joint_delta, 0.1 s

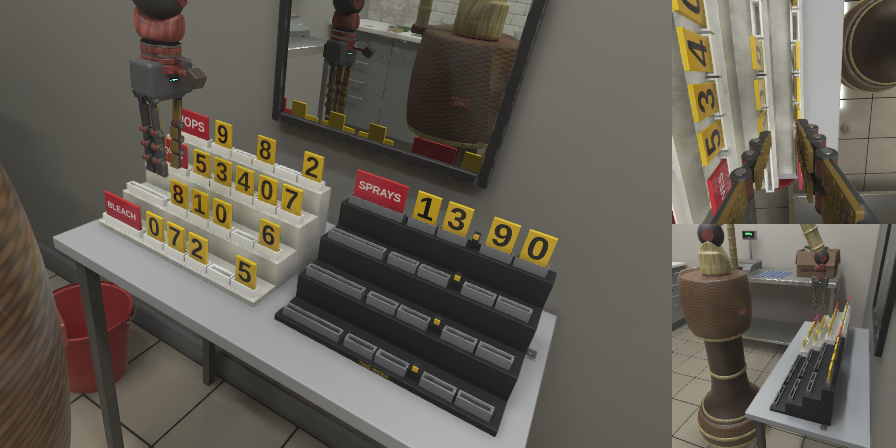R joints -37 31 38 84 1 27 -69, 487 349 926, 0 1 -100, -96 -26 -1, 30. Torso joints 389. Base. Camera 131 -399 1272, 65 58 -49, 71 -69 13

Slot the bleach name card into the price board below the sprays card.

R453527500479508492538500
